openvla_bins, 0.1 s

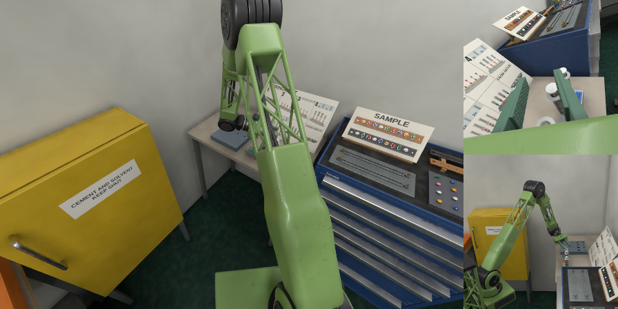R 217 -102 887, 96 26 5, -18 78 -60, 41. Base. Head -5 44. Camera 741, 0 -72 -69

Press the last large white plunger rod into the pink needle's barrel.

125 120 133 151 134 136 102 128 128 128 128 128
